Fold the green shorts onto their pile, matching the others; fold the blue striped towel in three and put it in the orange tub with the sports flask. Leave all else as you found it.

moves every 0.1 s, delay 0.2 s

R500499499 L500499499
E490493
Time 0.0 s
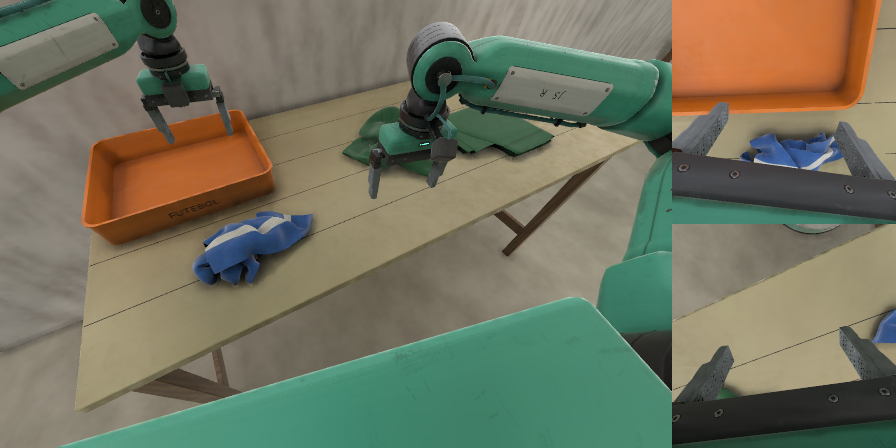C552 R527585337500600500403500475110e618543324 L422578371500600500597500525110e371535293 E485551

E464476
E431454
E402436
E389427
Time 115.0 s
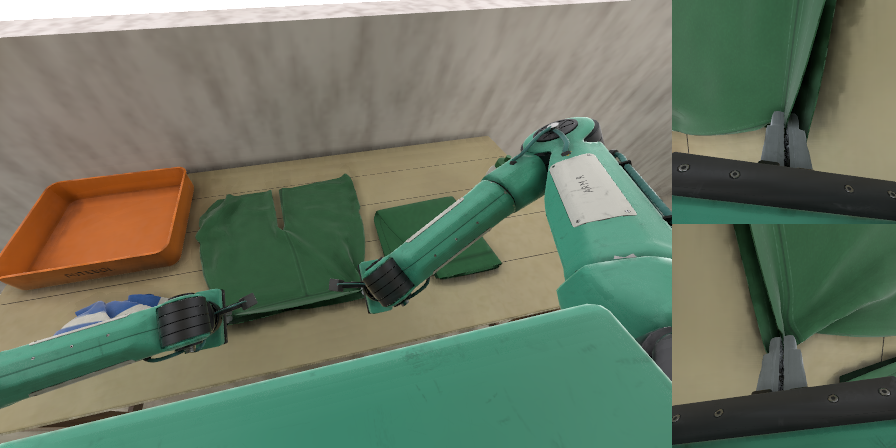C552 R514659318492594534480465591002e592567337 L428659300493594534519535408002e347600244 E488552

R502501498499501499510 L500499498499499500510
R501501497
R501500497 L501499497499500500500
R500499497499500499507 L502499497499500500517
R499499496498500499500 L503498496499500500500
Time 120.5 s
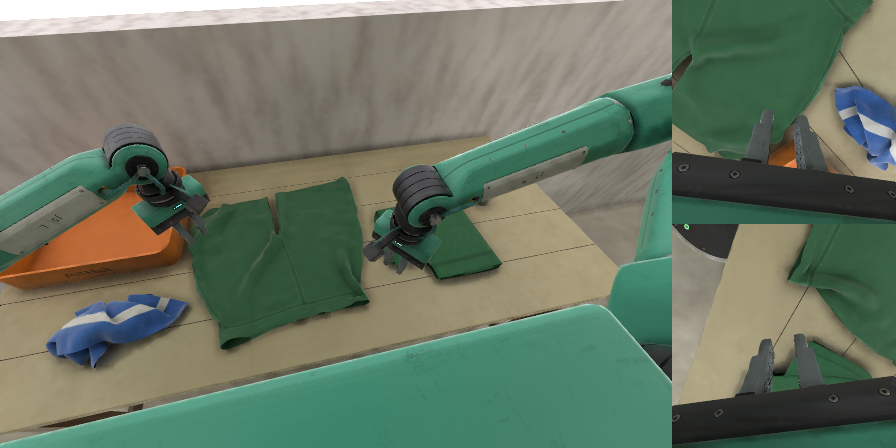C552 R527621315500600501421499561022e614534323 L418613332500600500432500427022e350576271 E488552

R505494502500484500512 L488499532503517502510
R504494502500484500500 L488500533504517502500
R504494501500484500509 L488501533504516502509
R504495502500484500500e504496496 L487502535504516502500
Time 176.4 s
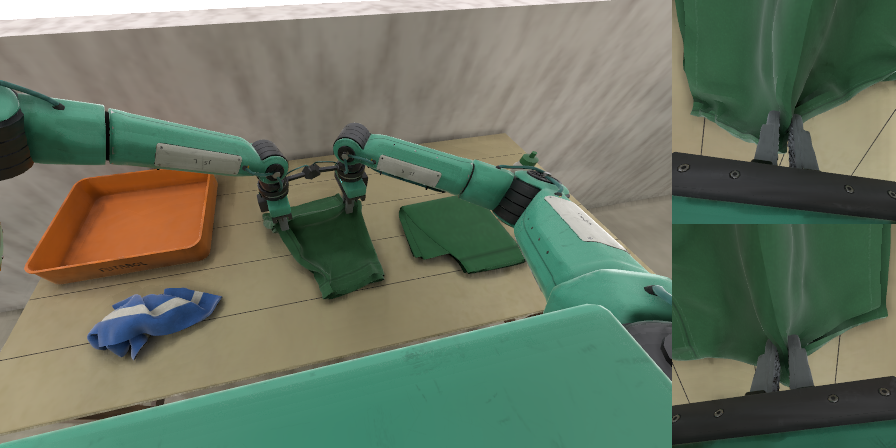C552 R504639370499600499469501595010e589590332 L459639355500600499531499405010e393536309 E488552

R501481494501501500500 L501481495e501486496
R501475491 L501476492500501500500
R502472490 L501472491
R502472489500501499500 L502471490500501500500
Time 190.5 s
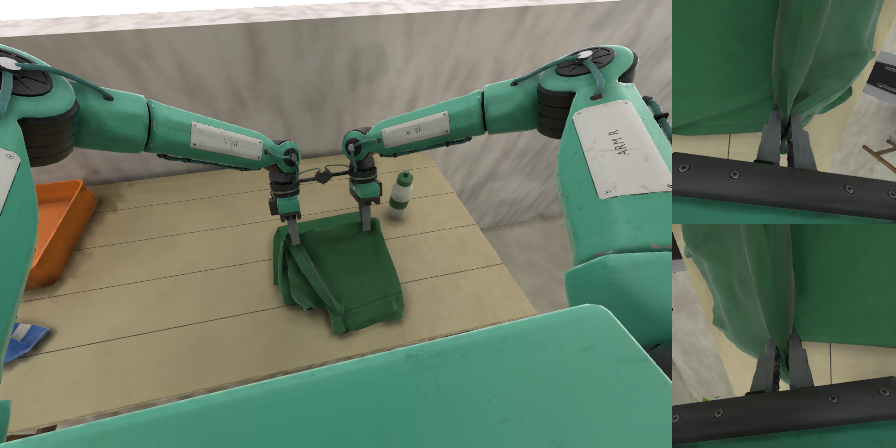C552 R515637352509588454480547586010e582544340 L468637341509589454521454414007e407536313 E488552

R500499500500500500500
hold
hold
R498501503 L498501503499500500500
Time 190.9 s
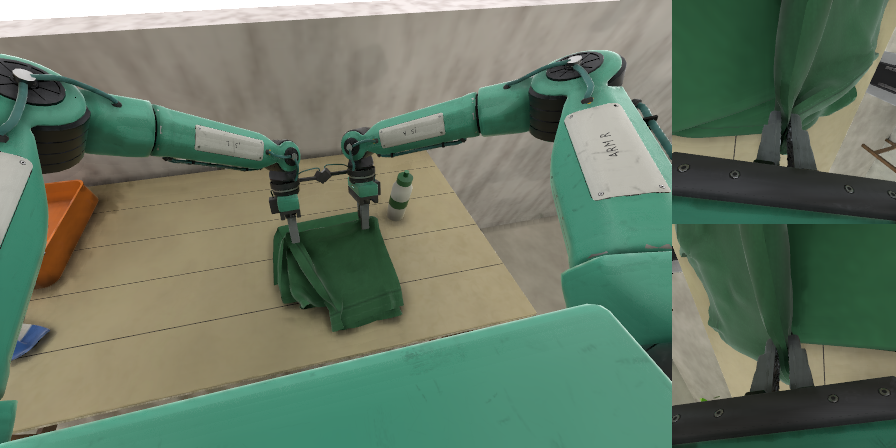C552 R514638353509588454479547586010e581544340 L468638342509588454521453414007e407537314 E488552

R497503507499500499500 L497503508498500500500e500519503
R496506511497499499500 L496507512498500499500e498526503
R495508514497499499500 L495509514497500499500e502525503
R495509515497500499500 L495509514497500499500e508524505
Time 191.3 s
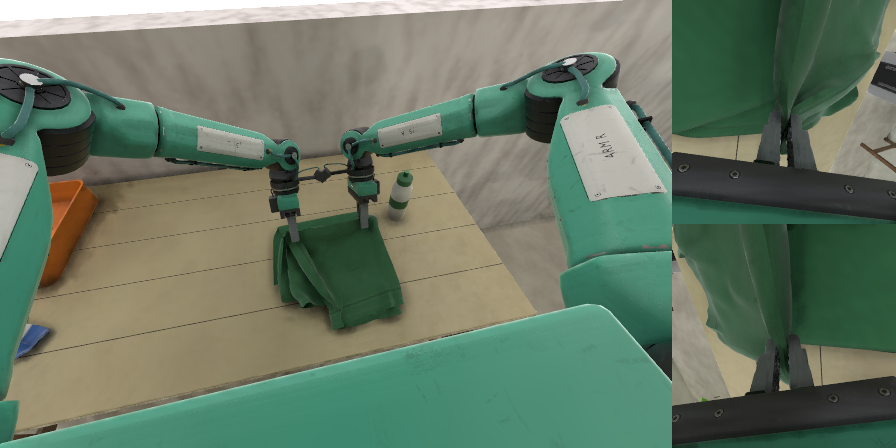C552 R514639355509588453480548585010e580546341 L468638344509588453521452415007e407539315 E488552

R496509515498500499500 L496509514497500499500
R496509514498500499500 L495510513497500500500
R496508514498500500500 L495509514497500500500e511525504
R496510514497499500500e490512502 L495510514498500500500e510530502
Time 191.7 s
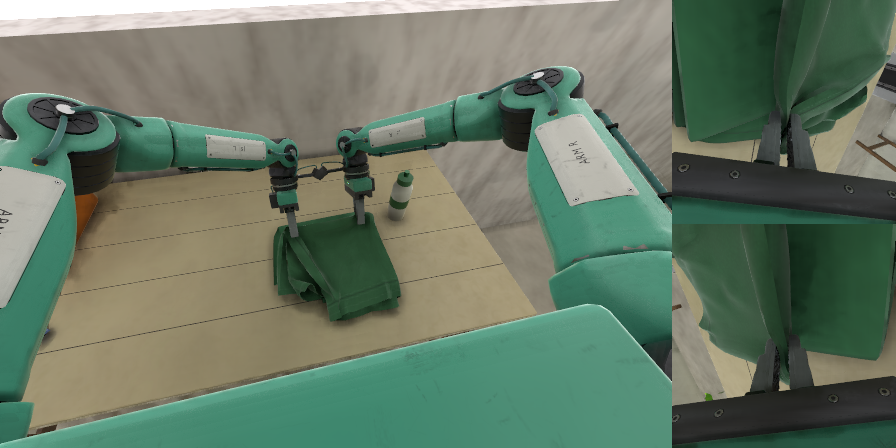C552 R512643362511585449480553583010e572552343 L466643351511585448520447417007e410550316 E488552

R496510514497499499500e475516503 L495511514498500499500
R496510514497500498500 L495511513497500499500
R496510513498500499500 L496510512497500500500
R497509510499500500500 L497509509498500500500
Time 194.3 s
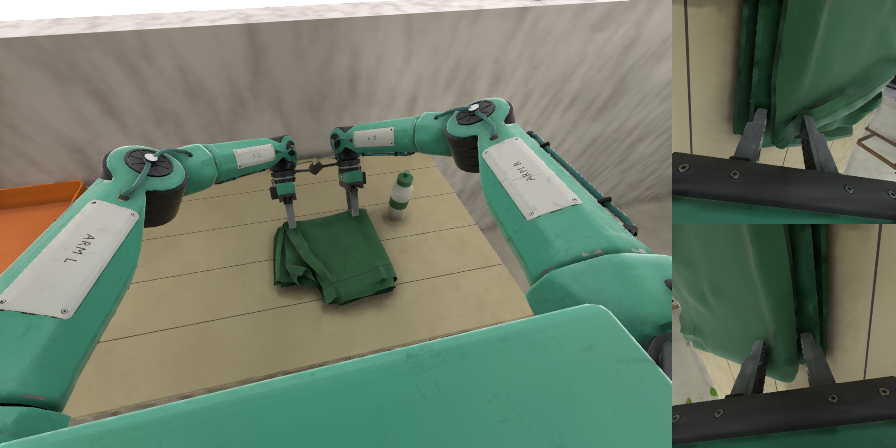C552 R509650375512581442480559579035e558563344 L463650364512581442520441422035e421567317 E488552

R496482517503500500500 L496481516503500501500
R496477517505500501500 L496477516505501501500
R497472511508499502500 L497474510508502501500
R499468504511499503500 L496471504511503501500
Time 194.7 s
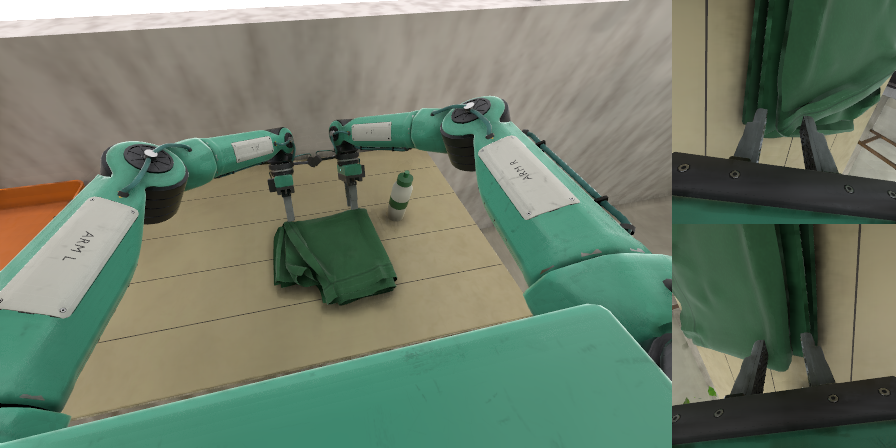C552 R508646380512582444480557580035e555561344 L462645369511583445520444420035e423565317 E488552

R500465501512499503500 L496469500513504500500
R500464501513498503500e519467497 L495470500514505500500
R499466502513498503500e517468495 L495474501514505501500
R499468502512497504506e515472495 L495478501513505500500
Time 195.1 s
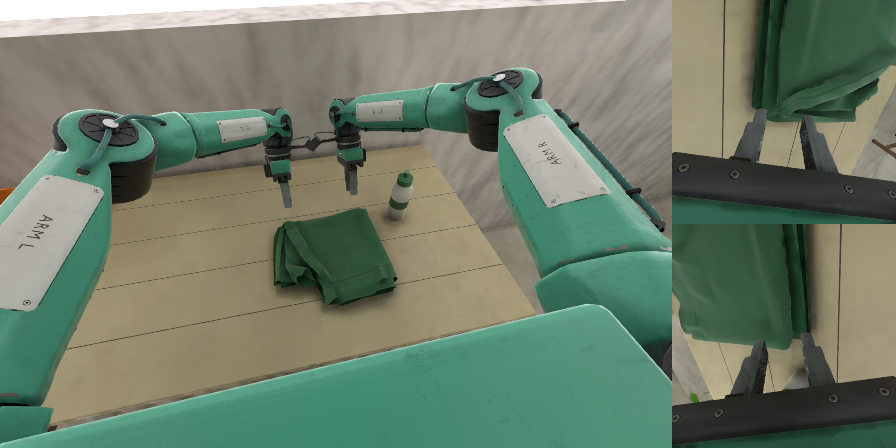C552 R507631384509591459477542588035e565546343 L460632372508591459516459410035e412547316 E488552

R500473501509494504500 L495484500510508499500
R500478498507490503510 L496490498508511499503
R502480495505487503500 L496494496506514499500
R504480492504485503508 L496495493505515499500
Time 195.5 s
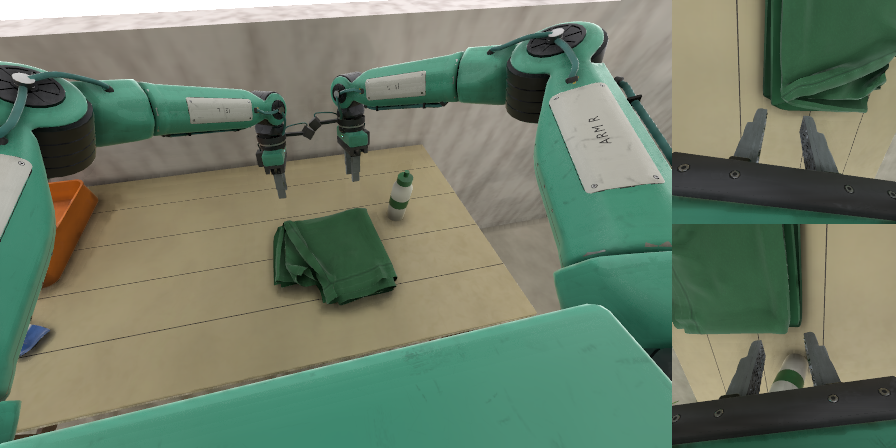C552 R507620385506596473470527592041e570536342 L458625373505596474508473404035e407538314 E488552

R507480488503484503500 L496495489505515499500
R509481485503484503508 L497495486504516499504
R511482481503485503500 L497495484504516499500
R512483479503485503508 L499495482504516499500
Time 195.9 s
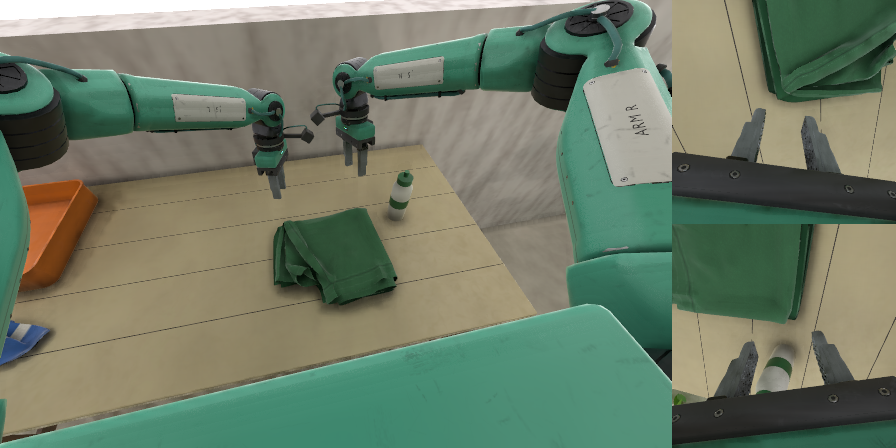C552 R509612382507598481450520585056e577530339 L457623370501598481487481403038e402533312 E488552

R513484476503484502500 L499496479504515498500
R515484473503484502508e525489487 L499497477505515498504
R516486470503484503500e528490485 L498497475505516499500
R517487468503484503508 L499497473504516499500
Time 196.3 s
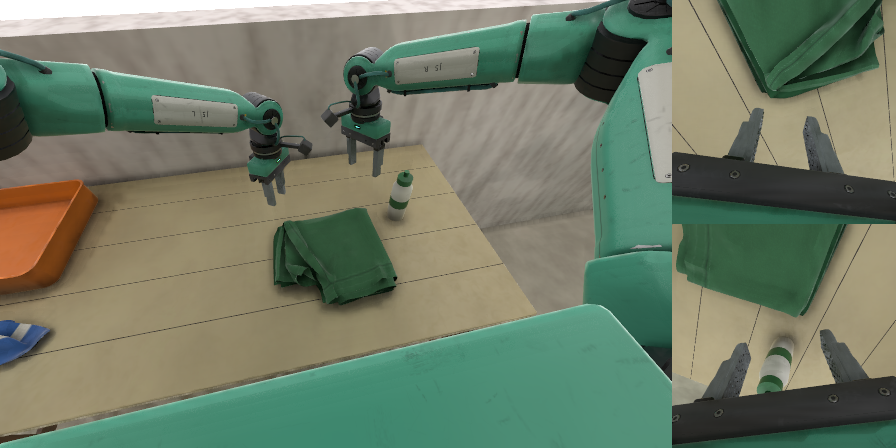C552 R514605374506599488431513572072e588526334 L456621363499599487464487407042e396529308 E488552

R519489466503485503500 L500497472504515499500
R520491464503485503508 L501499470504516499503e488489490
R521493462503485502500 L500498468504516499500
R521494461503485502504 L501498468504515499500
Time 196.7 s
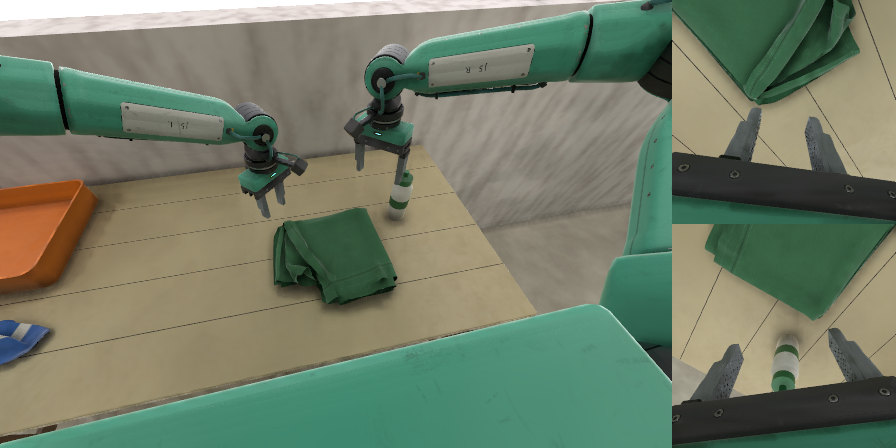C552 R522599359503600495415506552096e605522325 L456620351499600495442495419049e389523303 E488552

R517496467502488502500e525503482 L500499473503512499500
R512498477501491501500e517502487 L500500481502508499500
R506499489e506501495 L499499491501504499500
R501500496500499500500
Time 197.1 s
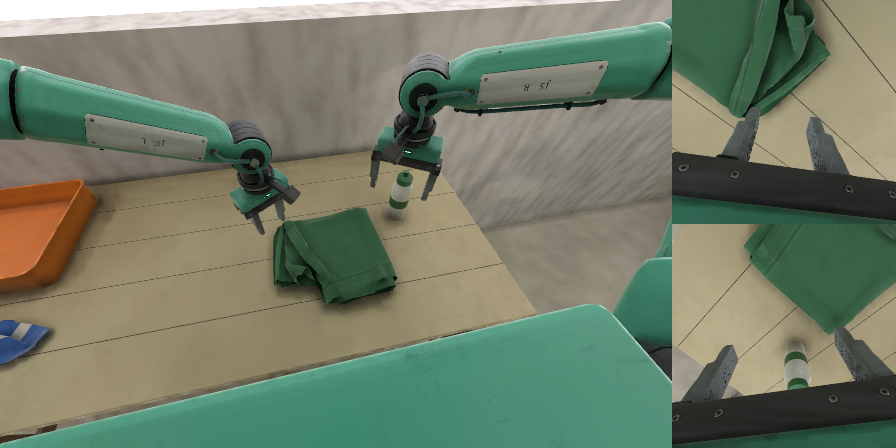C552 R530597345501600500406501534100e617523317 L456620340499600500426500432049e384520300 E488552

L499500499
L500500498
L502499497500501500494
L510500493500503500500
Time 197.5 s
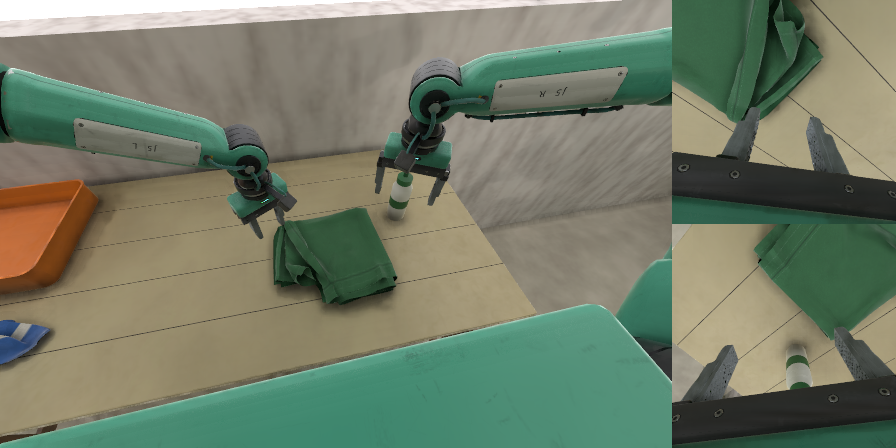C552 R531598343500600500405500532100e618523316 L456620338500600501425500434049e384520299 E488552

L521503489500506500489
L530506486500509500500
L535509484500511500488
R500499499 L534513484500511500500
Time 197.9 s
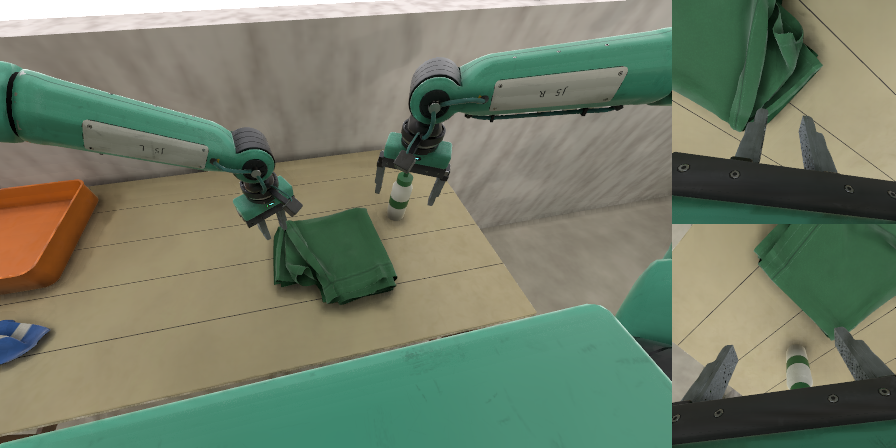C552 R531597343500600500405500532100e618523316 L460621336500600500422500437032e387520301 E488552

L531516485500512500490
L525518488500512500500
L520520489500512500490
L513521492500510499500
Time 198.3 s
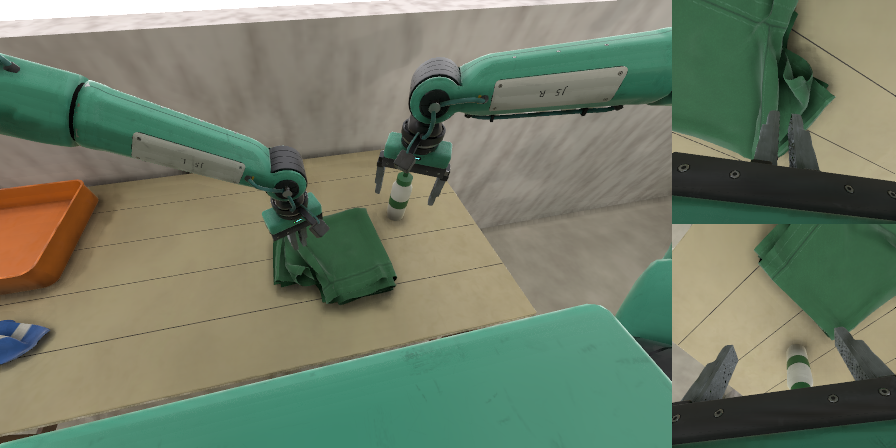C552 R531597343500600500405500532100e618523316 L474626330499600500413500451010e398523308 E488552

L508523493500509499500
L505526495e512518508
L503530496500502500500e513519508
L501526498
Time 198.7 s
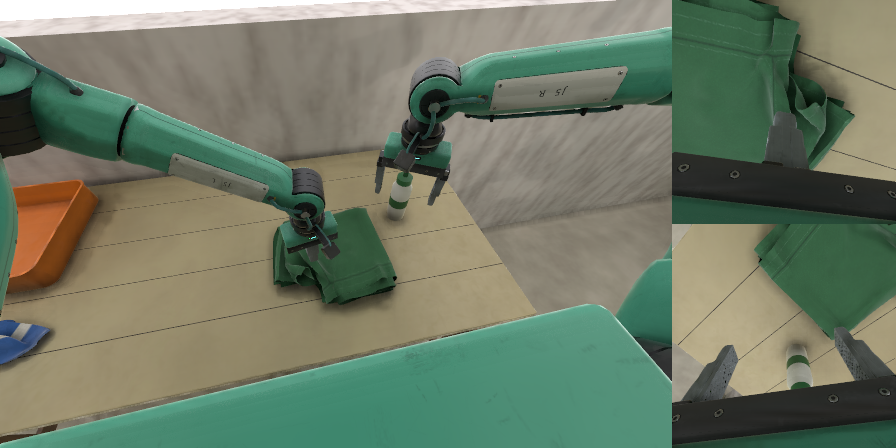C552 R531597343500600500405500532100e617523316 L481636327500600500406500465000e404529312 E488552

L500519498
L499509499
hold
hold
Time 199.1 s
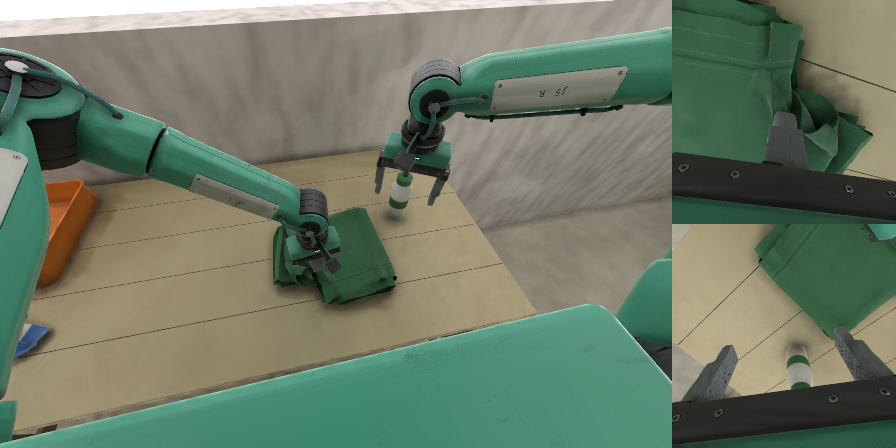C552 R531598343500600500405500532100e617523316 L482647326500600499406499467000e408537314 E488552

hold
L496499498
L493500497
L490500496
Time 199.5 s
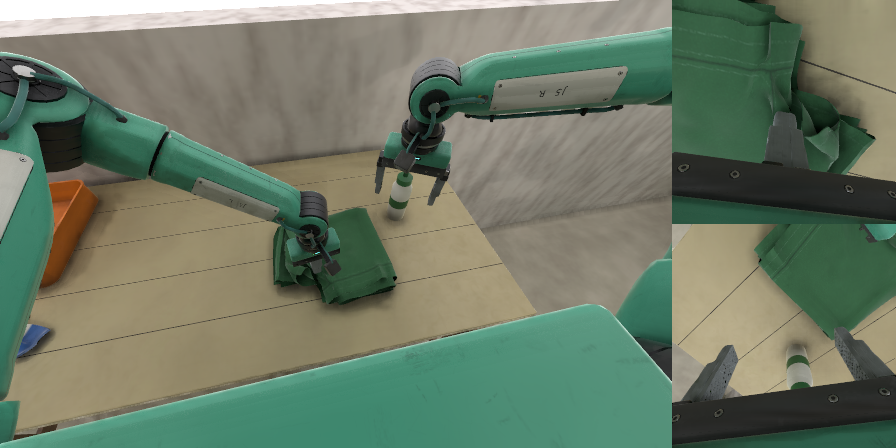C552 R531597343500600500405500532100e617523316 L481648326500600500406500467000e408536314 E488552

L488500496
L487501496
L487502496
L487502496
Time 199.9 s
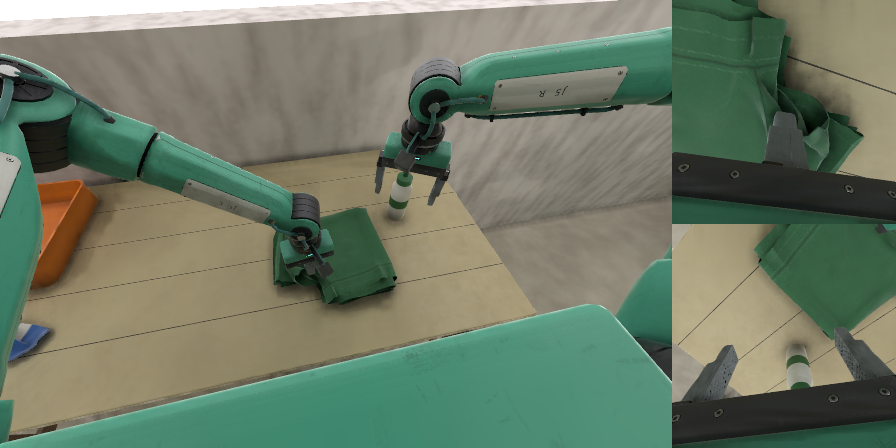C552 R531597343500600500405500532100e618523316 L477648325500600500406500467000e404536313 E488552

L487503496
L488504496
L488504496
L488504496
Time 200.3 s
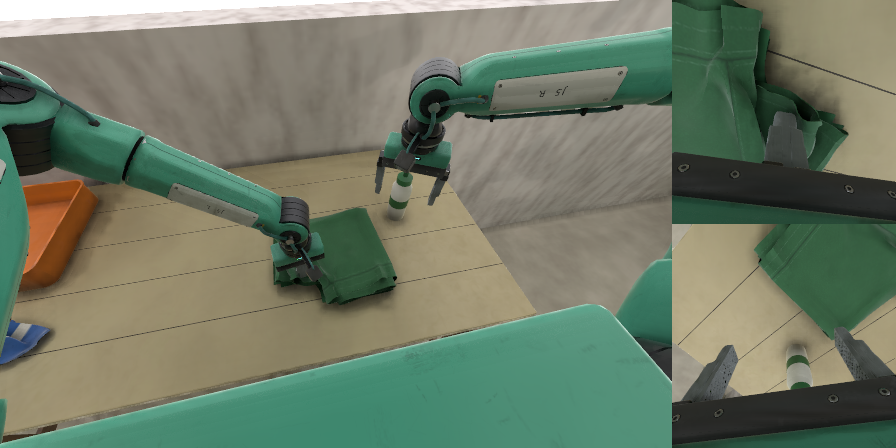C552 R531597343500600500405500532100e618523316 L472649324500600500406500467000e401536312 E488552

L487504496e485507496
L487504496e482511495
L487503496e483512495
L487503496e484511495
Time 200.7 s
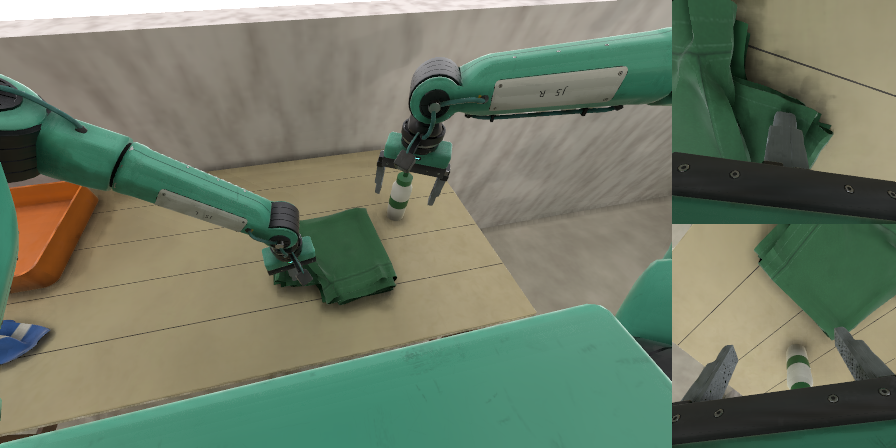C552 R531597343500600500405500532100e618523316 L467651322500600500406500467000e395539310 E488552

L487502496e483511494
L488503496e482513493
L487502496e484509493
L487501496e485506493
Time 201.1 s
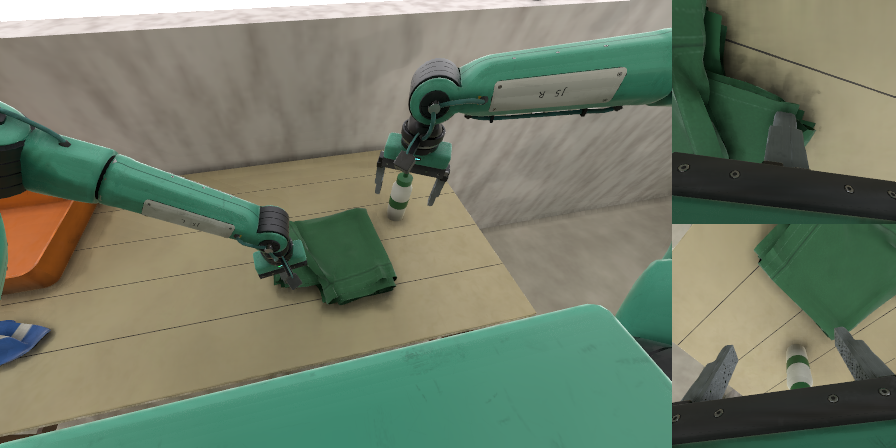C552 R531598343500600500405500532100e618523316 L462653321500600500406500467000e387543308 E488552

L487501495e488502494
L490501496e493501496
L492500498e495500497
L496500498e498499499
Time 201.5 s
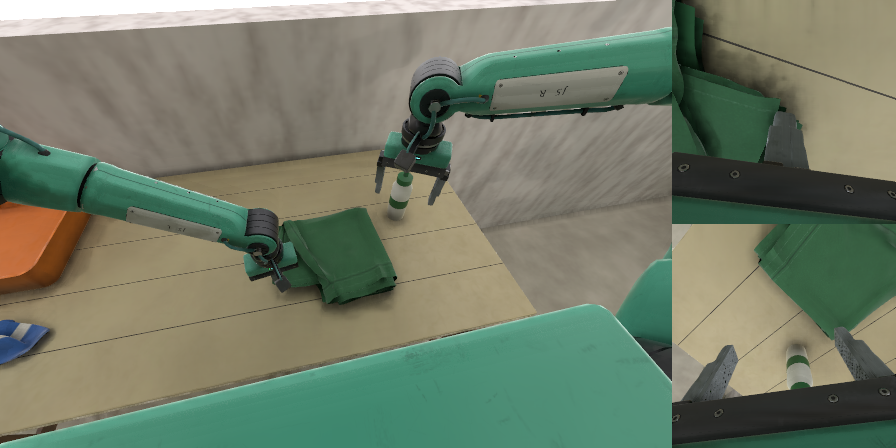C552 R531597343500600500405500532100e618523316 L457653320500600500406500467000e383544305 E488552

Le500501500
hold
hold
hold
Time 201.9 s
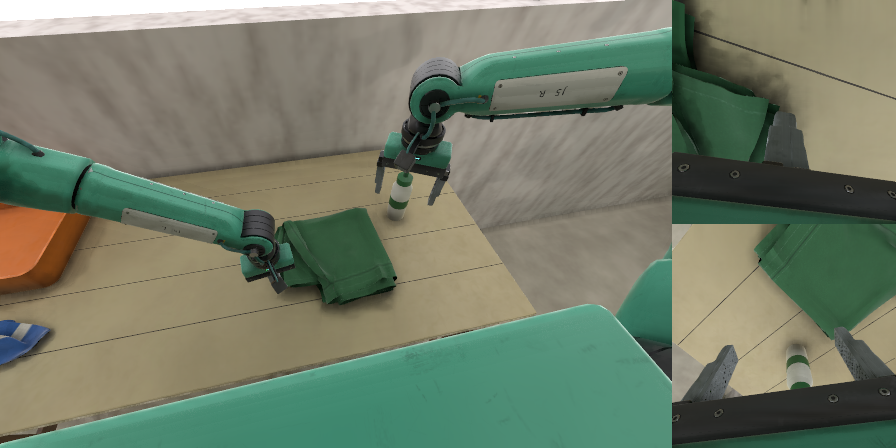C552 R531598343500600500405500532100e618523316 L456654320500600500406500467000e382544305 E488552

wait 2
L497493499
L495485499
L492477500501499499500
L491474501
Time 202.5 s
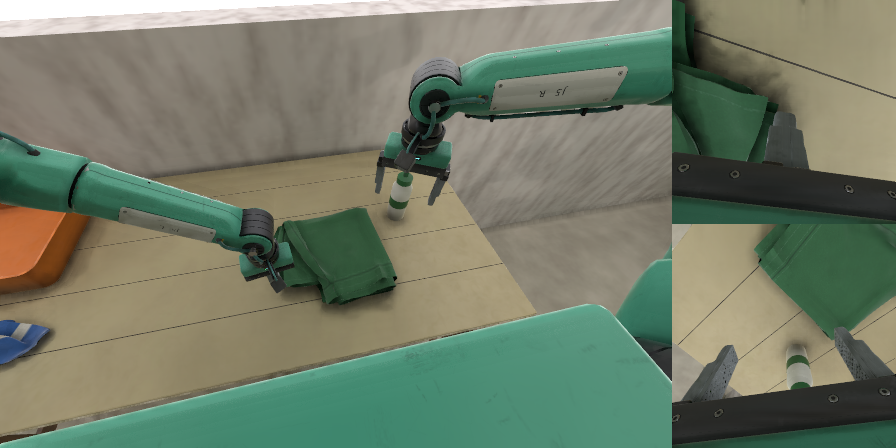C552 R531597343500600500405500532100e618523316 L455652320500600500406500467000e381544304 E488552

L490473502500498500500e491481490
L490473503500497500500
L489473506500496500500
L488473508500496500500
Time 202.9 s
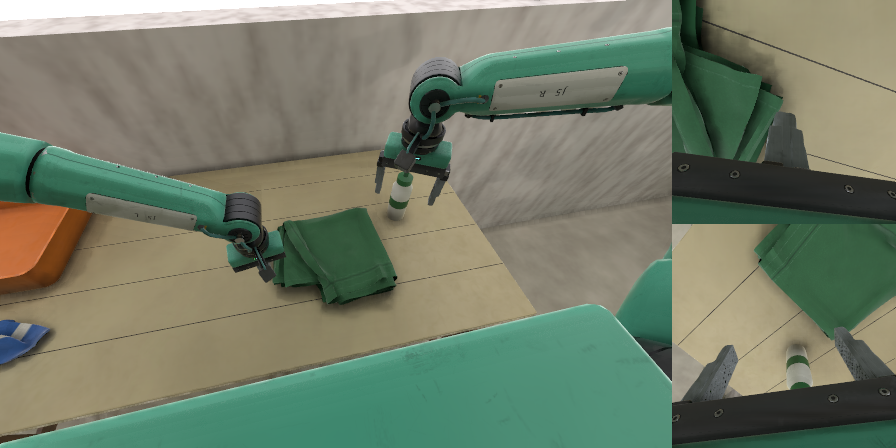C552 R531597343500600500405500532100e618523316 L452641321500600500406500465000e377537300 E488552

L488474509500497500500
L488474510500497500500
L488475512500496500500
L488476513500496500500
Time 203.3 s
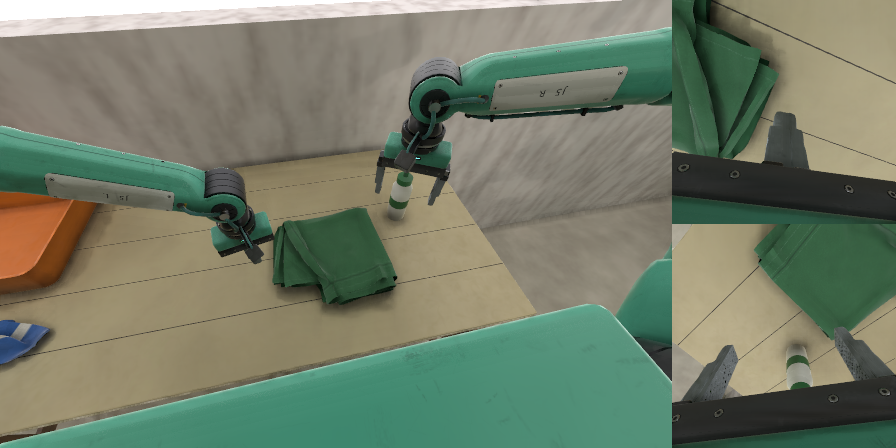C552 R531597344500600500405500532100e618523316 L446629325501600500409501459000e370529293 E488552

L490481511e498490494
L493487508500499501500e500492497
L496493504500499501500
hold
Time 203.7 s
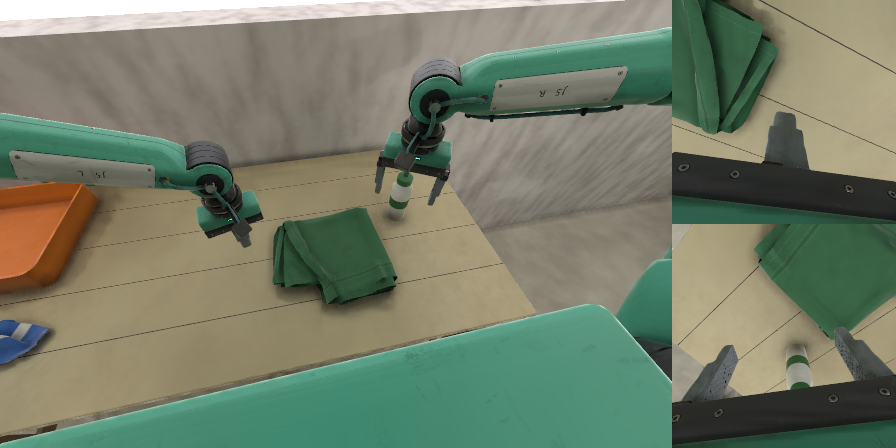C552 R531597344500600500405500532100e618523316 L443621330501600500410501456000e368526290 E488552

hold
hold
B500502500
B500508500
B500518500
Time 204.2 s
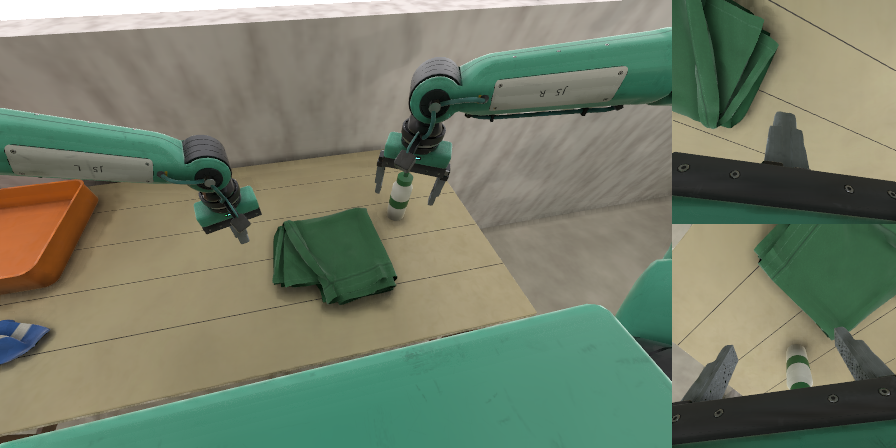C552 R531597343500600500405500532100e618523316 L442620330500600500411500455000e368524290 E488552

B500528500
B500537500
B500544500
B500552500
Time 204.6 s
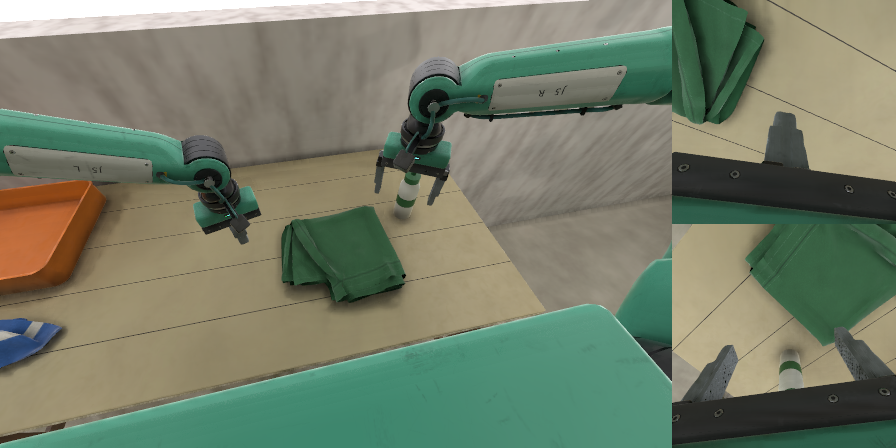C552 R530597343500600500405500532100e618523316 L441620330500600500411500455000e369524290 E488552

B500558500
B500563500
B500567500
B500570501
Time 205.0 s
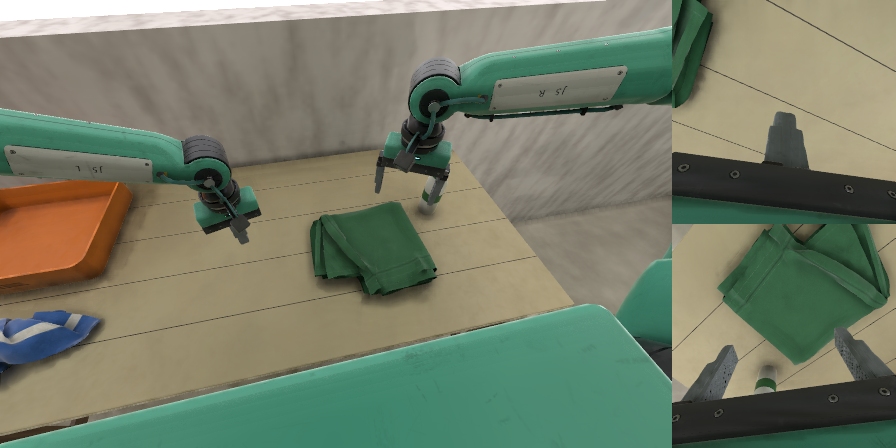C552 R531597343500600500405500532100e617523316 L442620330500600500411500455000e368524290 E488552

B500572501
L500499499 B500572500
B500569500
B500567501
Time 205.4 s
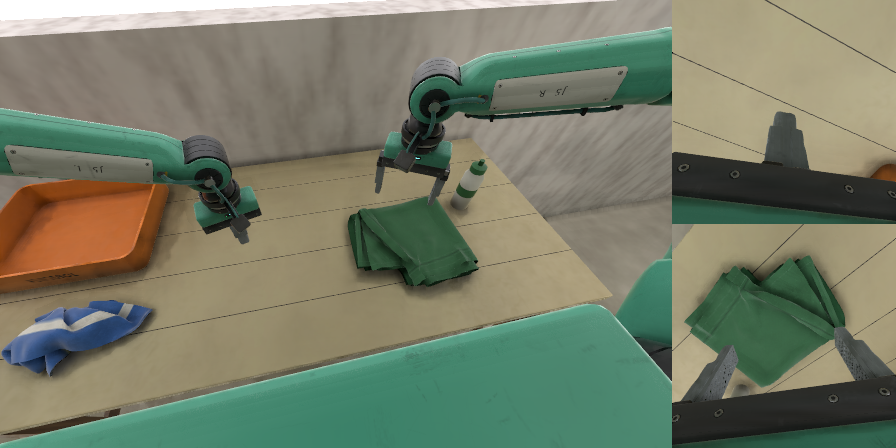C552 R531597344501600500405501532100e618523316 L442620330500600500411500455000e369524290 E488552

B500562500
B500557500
B500551500
B500543500
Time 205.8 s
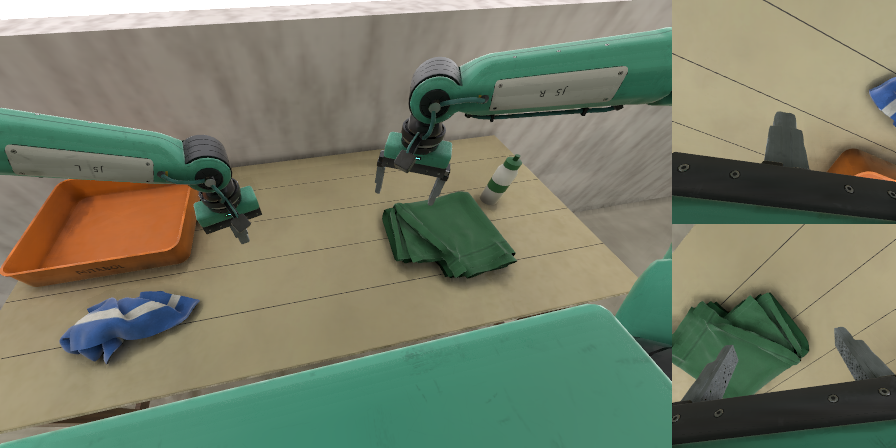C552 R531597344501600500405501532100e618523316 L442620331500600500411500455000e369524290 E488552

B500535500
L502499499500500500500 B500526501
B500516500
B500506500
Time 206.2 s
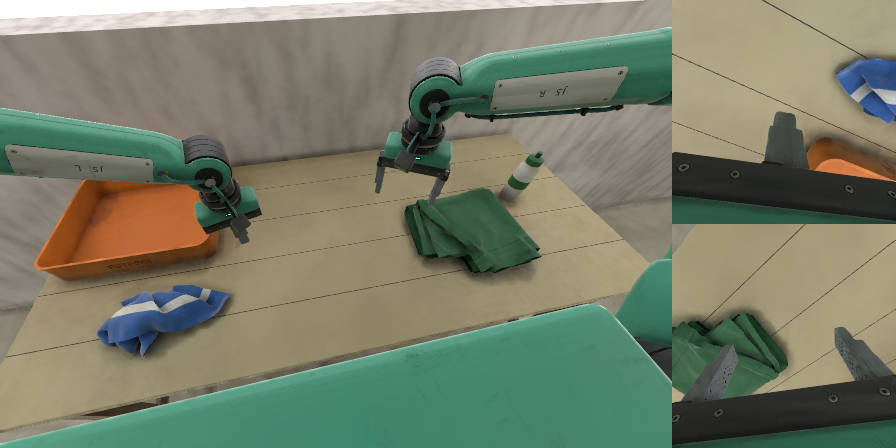C552 R532597344501600500405501532100e619523316 L442620331500600500411500455000e369524290 E488552

hold
hold
hold
hold
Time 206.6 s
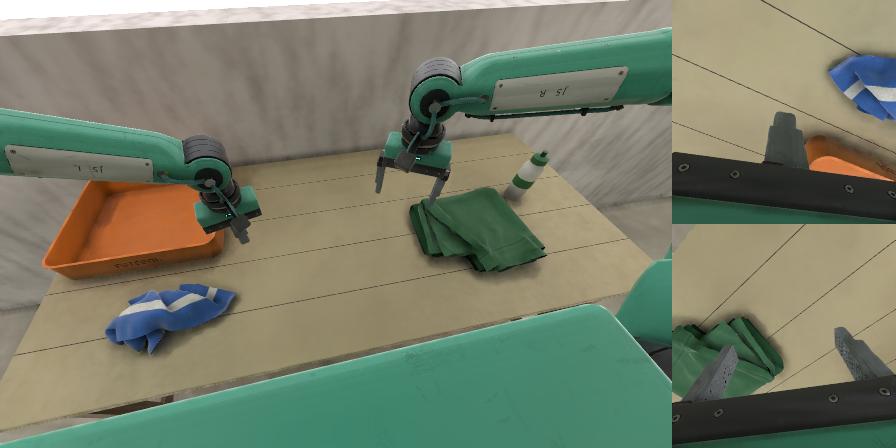C552 R531597343500600500405500532100e617523316 L442620330500600500410500455000e368524290 E488552

hold
hold
hold
L490497497500501500511
